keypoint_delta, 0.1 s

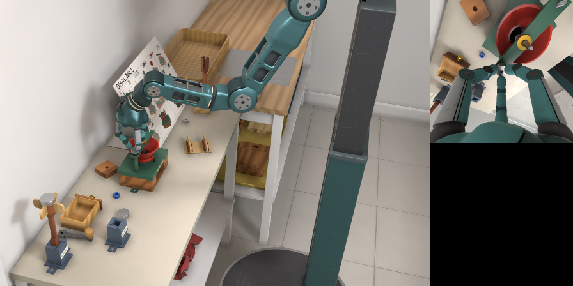R -218 1057 1448, 0 100 0, 99 0 -11, 15, tips 0 -16 153, 13 8 152, -14 8 153. Base. Camera 1229, 2 58 81, 100 -4 0

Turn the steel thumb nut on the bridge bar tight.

R501507500500500512503500489i500500501m501500500 B500500500
